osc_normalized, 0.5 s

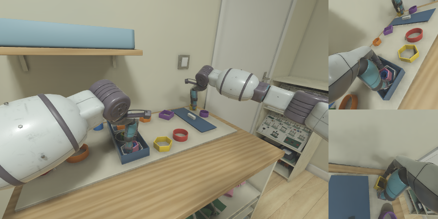R 984 -406 923, -1 0 -100, 89 -47 0, 32, tips 21 22 153, 22 94 154, 8 54 92. L 726 87 931, 0 0 -100, -89 46 0, 25, tips 21 -26 153, 22 -88 154, 9 -56 78. Base. Camera 253 195 1288, 81 -42 -40, -45 -89 4

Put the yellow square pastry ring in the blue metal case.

[0.004, -0.004, -0.012, 0.000, 0.000, 0.000, 0.62, 0.002, 0.064, 0.000, 0.007, -0.060, 0.000, 0.000, 0.000, 0.000, 0.000, 0.002, -0.007, 0.000, 0.000, 0.000, 0.57, -0.005, 0.071, 0.011, -0.006, -0.073, 0.012, 0.000, 0.000, 0.000, 0.000, 0.000, 0.000]
